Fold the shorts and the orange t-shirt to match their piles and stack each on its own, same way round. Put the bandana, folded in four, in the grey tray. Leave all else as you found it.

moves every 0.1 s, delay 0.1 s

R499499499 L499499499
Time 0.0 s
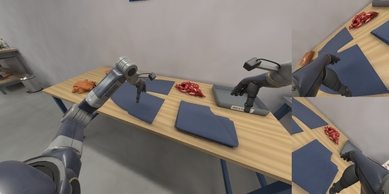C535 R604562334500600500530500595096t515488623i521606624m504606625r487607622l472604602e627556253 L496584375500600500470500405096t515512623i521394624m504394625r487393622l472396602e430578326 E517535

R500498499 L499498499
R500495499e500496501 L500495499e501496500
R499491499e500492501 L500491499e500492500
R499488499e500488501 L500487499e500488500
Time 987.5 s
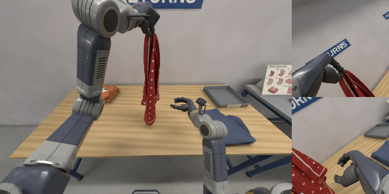C540 R544599355430539560565500576034t515522625i524572626m506572625r490540566l478539560e566637250 L509513367534567566470574440000t513459624i523457623m509447626r490457556l478458551e449568317 E500540

R475504511502510501500
R476505512502510502500
R477505512502510502500
R481504510502508501500
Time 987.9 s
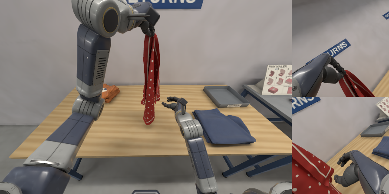C540 R533601360439536570575500566035t515522625i524572626m506571625r490540566l478539560e564637252 L508513367534567566470574440000t513459624i523457623m509447626r490457556l478458551e449568317 E500540

R486503507501506501500e504497513
R493501504
hold
hold
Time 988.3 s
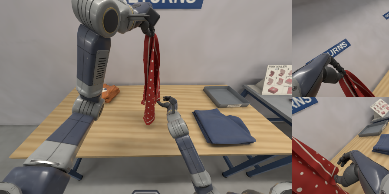C540 R529602364444534575580500560035t515522625i524572626m506571625r490540566l478539560e565636257 L509513367534567566470574440000t513459624i523457623m509447626r490457556l478458551e449568317 E500540

hold
hold
hold
hold
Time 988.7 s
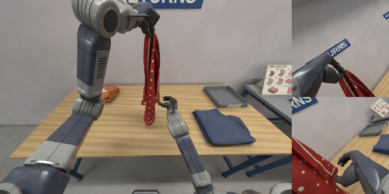C540 R529602364443534575580500560035t515522625i524572626m506571625r490540566l478539560e565636257 L508513367534567566470574440000t513459624i523457623m509447626r490457556l478458551e449568317 E500540

R501500499
hold
hold
hold
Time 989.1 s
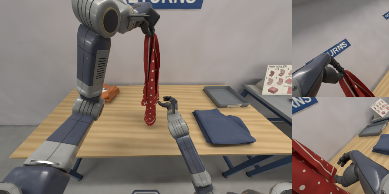C540 R529602364443534575580500560035t515522625i524572626m506571625r490540566l478539560e565636257 L508513367534567566470574440000t513459624i523457623m509447626r490457556l478458551e449568317 E500540

hold
hold
hold
hold
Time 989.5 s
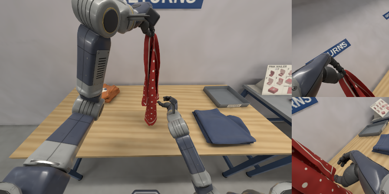C540 R529602364443534575580500560035t515522625i524572626m506571625r490540566l478539560e565636257 L509513367534567566470574440000t513459624i523457623m509447626r490457556l478458551e449568317 E500540

hold
hold
hold
hold
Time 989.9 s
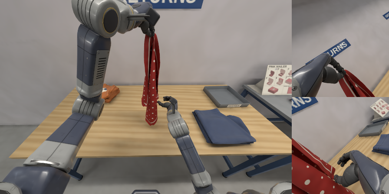C540 R529602364443534575580500560035t515522625i524572626m506571625r490540566l478539560e565636257 L508513367534567566470574440000t513459624i523457623m509447626r490457556l478458551e449568317 E500540

hold
hold
hold
hold
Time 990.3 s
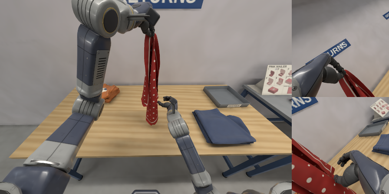C540 R529602364443534575580500560035t515522625i524572626m506571625r490540566l478539560e565636257 L509513367534567566470574440000t513459624i523457623m509447626r490457556l478458551e449568317 E500540

hold
R498500499
R496500500
R494499501
R492498501
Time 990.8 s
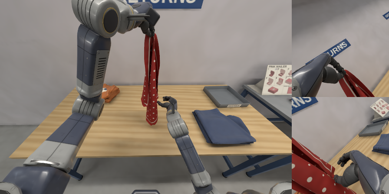C540 R528602364443534575580500560035t515522625i524572626m506571625r490540566l478539560e565636257 L509513367534567566470574440000t513459624i523457623m509447626r490457556l478458551e449568317 E500540

R491499501
R491499501
R492499501
R492498501
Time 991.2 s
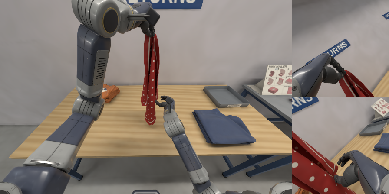C540 R524602365443534575580500560035t515522625i524572626m506571625r490540566l478539560e565635260 L508513367534567566470574440000t513459624i523457623m509447626r490457556l478458551e449568317 E500540

R493499501
R495499501
hold
R499499499
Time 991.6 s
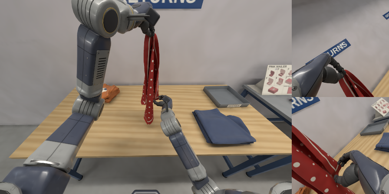C540 R522602366443534575580500560035t515522625i524572626m506571625r490540566l478539560e565635262 L508513367534567566470574440000t513459624i523457623m509447626r490457556l478458551e449568317 E500540

hold
hold
hold
hold
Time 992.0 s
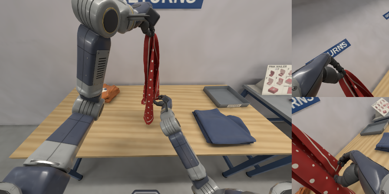C540 R521601366443534575580500560035t515522625i524572626m506571625r490540566l478539560e565635263 L509513367534567566470574440000t513459624i523457623m509447626r490457556l478458551e449568317 E500540

hold
hold
hold
hold
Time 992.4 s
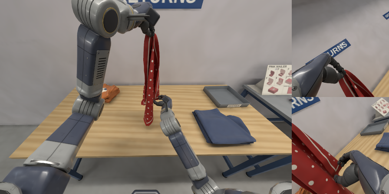C540 R521601366443534575580500560035t515522625i524572626m506571625r490540566l478539560e565635263 L508513367534567566470574440000t513459624i523457623m509447626r490457556l478458551e449568317 E500540

hold
hold
hold
hold
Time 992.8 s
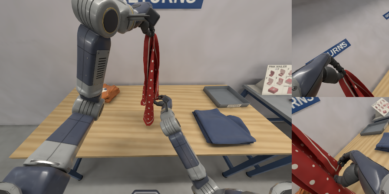C540 R521601366443534575580500560035t515522625i524572626m506571625r490540566l478539560e565635263 L509513367534567566470574440000t513459624i523457623m509447626r490457556l478458551e449568317 E500540

hold
hold
hold
hold
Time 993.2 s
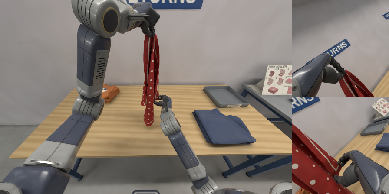C540 R521601366443534575580500560035t515522625i524572626m506571625r490540566l478539560e565635263 L509513367534567566470574440000t513459624i523457623m509447626r490457556l478458551e449568317 E500540

hold
hold
hold
hold
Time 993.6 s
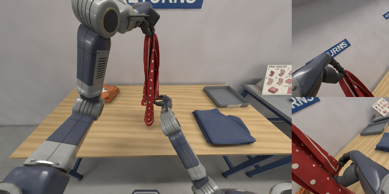C540 R521601366443534575580500560035t515522625i524572626m506571625r490540566l478539560e565635263 L509513367534567566470574440000t513459624i523457623m509447626r490457556l478458551e449568317 E500540

hold
hold
hold
hold
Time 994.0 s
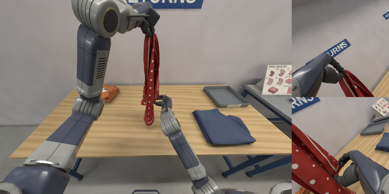C540 R521601366443534575580500560035t515522625i524572626m506571625r490540566l478539560e565635263 L508513367534567566470574440000t513459624i523457623m509447626r490457556l478458551e449568317 E500540

hold
hold
hold
hold
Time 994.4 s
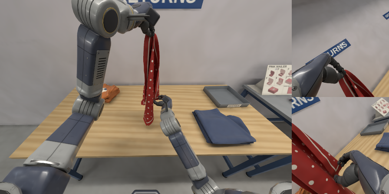C540 R521601366443534575580500560035t515522625i524572626m506571625r490540566l478539560e565635263 L509513367534567566470574440000t513459624i523457623m509447626r490457556l478458551e449568317 E500540

hold
hold
hold
hold
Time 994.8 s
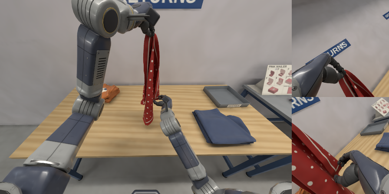C540 R521601366443534575580500560035t515522625i524572626m506571625r490540566l478539560e565635263 L509513367534567566470574440000t513459624i523457623m509447626r490457556l478458551e449568317 E500540

R504496496
R509491493
R512486490
R513482489
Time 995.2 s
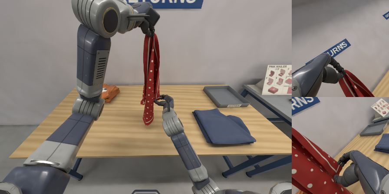C540 R524599364443534575580500560035t515522625i524572626m506571625r490540566l478539560e565635262 L509513367534567566470574440000t513459624i523457623m509447626r490457556l478458551e449568317 E500540

R509479492
R504478496500499500500
R501477498500498500500
R500475498500498500500
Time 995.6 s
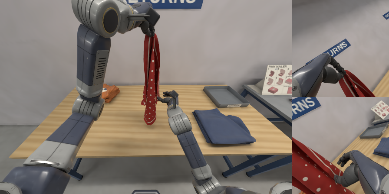C540 R527590362443534574579500561035t515522625i524572626m506571625r490540566l478539560e566633266 L509513367534567566470574440000t513459624i523457623m509447626r490457556l478458551e449568317 E500540

R499474498500498500500
R499473498500498500500e507485529
R498472498500498500500
R499472499500498500500
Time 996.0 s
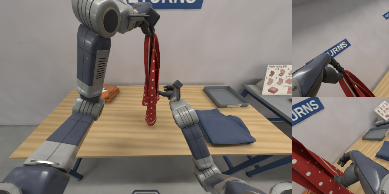C540 R527579361441534573577500563035t515522625i524572626m506571625r490540566l478539560e568628277 L509513367534567566470574440000t513459624i523457623m509447626r490457556l478458551e449568317 E500540

R499473499501498500500
R499474499501498500500
R498474500500498500500
R497474501500497500500
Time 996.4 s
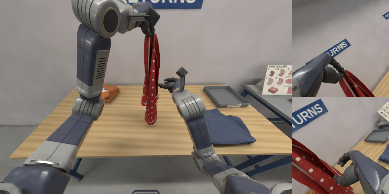C540 R526567361438534571575500566035t515522625i524572626m506571625r490540566l478539560e569621288 L509513367534567566470574440000t513459624i523457623m509447626r490457556l478458551e449568317 E500540

R497474502500497500500e503477523
R497474502500497500500
R497474503
R497475504500498500500
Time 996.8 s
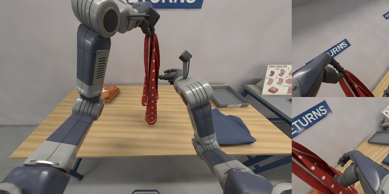C540 R525556363435534568573500569035t515522625i524572626m506571625r490540566l478539560e569611298 L508513367534567566470574440000t513459624i523457623m509447626r490457556l478458551e449568317 E500540

R497479503
R498485502500498500500
R498492500
hold
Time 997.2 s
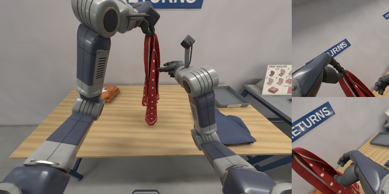C540 R524548364433534566571501571035t515522625i524572626m506571625r490540566l478539560e568603304 L509513367534567566470574440000t513459624i523457623m509447626r490457556l478458551e449568317 E500540

hold
hold
hold
hold
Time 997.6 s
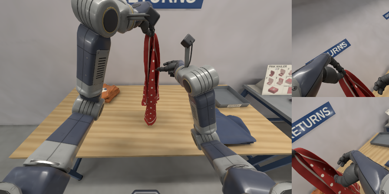C540 R524548364433534566571501571035t515522625i524572626m506571625r490540566l478539560e568603305 L509513367534567566470574440000t513459624i523457623m509447626r490457556l478458551e449568317 E500540

hold
hold
hold
hold
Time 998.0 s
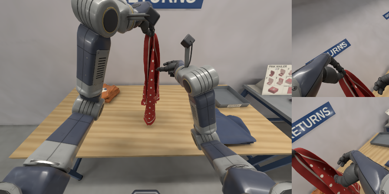C540 R524548364433534566571500571035t515522625i524572626m506571625r490540566l478539560e568603305 L508513367534567566470574440000t513459624i523457623m509447626r490457556l478458551e449568317 E500540

hold
hold
hold
hold
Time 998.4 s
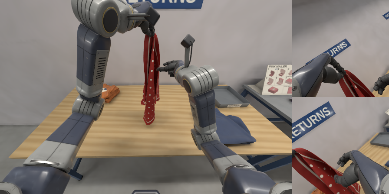C540 R524548364433534566571501571035t515522625i524572626m506571625r490540566l478539560e568603305 L508513367534567566470574440000t513459624i523457623m509447626r490457556l478458551e449568317 E500540

hold
hold
hold
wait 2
R498497502
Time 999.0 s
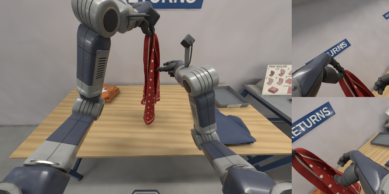C540 R524548364433534566571501571035t515522625i524572626m506571625r490540566l478539560e568603305 L509513367534567566470574440000t513459624i523457623m509447626r490457556l478458551e449568317 E500540

R497495505501501500500
R496494508501502500500
R495494511500502500500
R496496512500503500500
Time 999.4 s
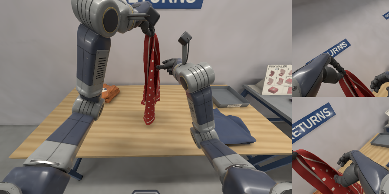C540 R523547367435534568572500570035t515522625i524572626m506571625r490540566l478539560e567602306 L509513367534567566470574440000t513459624i523457623m509447626r490457556l478458551e449568317 E500540

R498499511500503500500
R500502512500504500500e501498501
R502504512500505500500
R502507508500504500500
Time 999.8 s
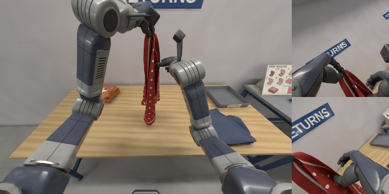C540 R522547374438534571576500566035t515522625i524572626m506571625r490540566l478539560e566600307 L509513367534567566470574440000t513459624i523457623m509447626r490457556l478458551e449568317 E500540

R501509503500503500500
R500511500
R500513499501502500500
R501514499
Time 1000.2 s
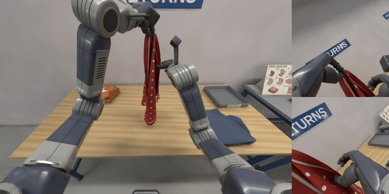C540 R523551376441534573578500563035t515522625i524572626m506571625r490540566l478539560e566602306 L509513367534567566470574440000t513459624i523457623m509447626r490457556l478458551e449568317 E500540

R501514499500501500500
R502515499
R501516499500501500500
R500516499
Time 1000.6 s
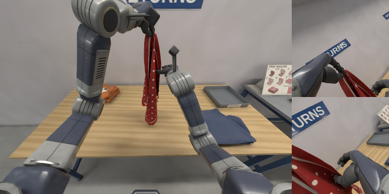C540 R524558376442534574579500561035t515522625i524572626m506571625r490540566l478539560e566608302 L509513367534567566470574440000t513459624i523457623m509447626r490457556l478458551e449568317 E500540

R500515499500501500500e504510491
R501514499
R501514499
R501514499
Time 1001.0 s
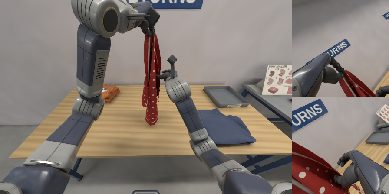C540 R524565376443534575580500560035t515522625i524572626m506571625r490540566l478539560e567612298 L508513367534567566470574440000t513459624i523457623m509447626r490457556l478458551e449568317 E500540

R501514499
R500514499
R500514499
R501514499
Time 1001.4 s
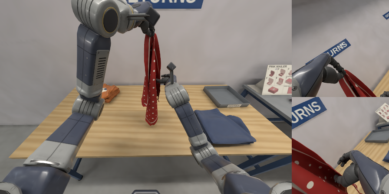C540 R524572376443534575580500560035t515522625i524572626m506571625r490540566l478539560e568617293 L509513367534567566470574440000t513459624i523457623m509447626r490457556l478458551e449568317 E500540

R501514499
R501514499
R500513499
R500511499
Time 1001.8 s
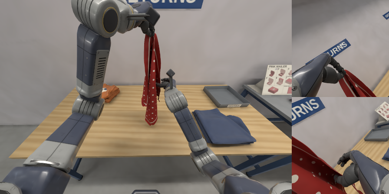C540 R525578376443534575580500560035t515522625i524572626m506571625r490540566l478539560e568621288 L508513367534567566470574440000t513459624i523457623m509447626r490457556l478458551e449568317 E500540

R500508499
Re503500498
hold
hold
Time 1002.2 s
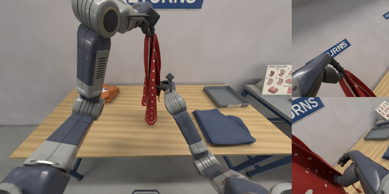C540 R525581376443534575580500560035t515522625i524572626m506571625r490540566l478539560e568623285 L509513367534567566470574440000t513459624i523457623m509447626r490457556l478458551e449568317 E500540

hold
hold
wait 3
R500502498
R500506498
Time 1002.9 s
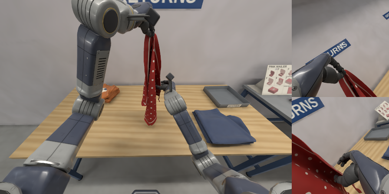C540 R525581376443534575580500560035t515522625i524572626m506571625r490540566l478539560e568623285 L508513367534567566470574440000t513459624i523457623m509447626r490457556l478458551e449568317 E500540

R500509498500501500500
R501511498
R501512498
R501512498
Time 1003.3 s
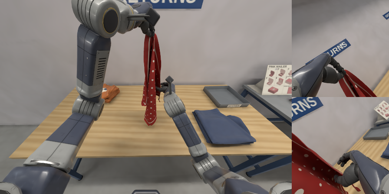C540 R525585376444534575580500560035t515522625i524572626m506571625r490540566l478539560e568625282 L508513367534567566470574440000t513459624i523457623m509447626r490457556l478458551e449568317 E500540

R501513498500501499500
R501513499
R501513499500501500500
R501512498
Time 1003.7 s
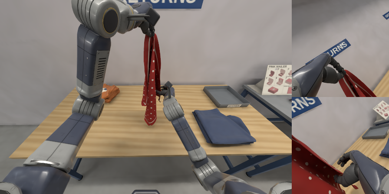C540 R525591376445535576581500559035t515522625i524572626m506571625r490540566l478539560e568628278 L508513367534567566470574440000t513459624i523457623m509447626r490457556l478458551e449568317 E500540

R501512498500501500500
R501512498
R501513498
R501512498500501500500
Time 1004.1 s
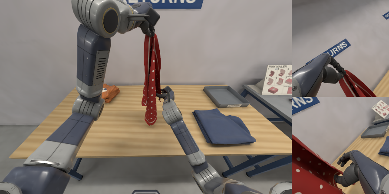C540 R526596376446535576582500558035t515522625i524572626m506571625r490540566l478539560e567631273 L509513367534567566470574440000t513459624i523457623m509447626r490457556l478458551e449568317 E500540

R501509499
R500506499e503501497
R501503499
hold
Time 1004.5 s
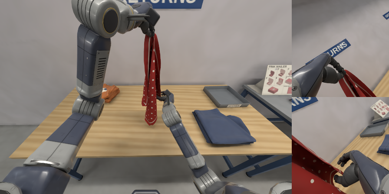C540 R526601376446535577582500557035t515522625i524572626m506571625r490540566l478539560e567632270 L508513367534567566470574440000t513459624i523457623m509447626r490457556l478458551e449568317 E500540

hold
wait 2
R500499497t500506500i500494500m500495500
R500499495
R500499495t500506500i500494500m500495500
